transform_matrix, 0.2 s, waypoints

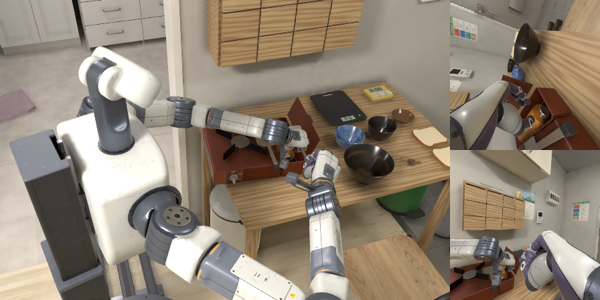R 553 -99 300, 21 79 -58, 77 23 59, 0, tips 21 44 81, 17 47 124, 6 43 74, -10 40 66, -22 39 60. L 688 121 112, 19 51 -84, -94 33 -1, 27, tips 17 -27 124, 23 -66 125, 6 -71 124, -10 -40 64, -21 -39 58. Base. Camera -155 -775 1177, 40 63 -67, 86 -52 2
right matrix: -0.604 0.770 0.207 0.553 0.567 0.232 0.791 -0.099 0.560 0.595 -0.576 0.300; gripper: 0.000; thumb: 0.021 0.044 0.081; index: 0.017 0.047 0.124; middle: 0.006 0.043 0.074; ring: -0.010 0.040 0.066; little: -0.022 0.039 0.060
left matrix: -0.274 -0.943 0.190 0.688 -0.791 0.333 0.513 0.121 -0.547 -0.010 -0.837 0.112; gripper: 0.027; thumb: 0.017 -0.027 0.124; index: 0.023 -0.066 0.125; middle: 0.006 -0.071 0.124; ring: -0.010 -0.040 0.064; little: -0.021 -0.039 0.058
base: 0.000 0.000 0.000

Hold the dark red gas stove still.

right matrix: -0.604 0.770 0.207 0.553 0.567 0.232 0.790 -0.096 0.560 0.595 -0.577 0.297; index: 0.017 0.049 0.125; middle: 0.006 0.043 0.075; little: -0.023 0.038 0.061
left matrix: -0.230 -0.956 0.182 0.680 -0.851 0.289 0.438 0.125 -0.471 -0.054 -0.880 0.125; gripper: 0.016; thumb: 0.015 -0.026 0.124; index: 0.023 -0.068 0.126; middle: 0.006 -0.068 0.125; ring: -0.010 -0.040 0.066; little: -0.021 -0.039 0.059
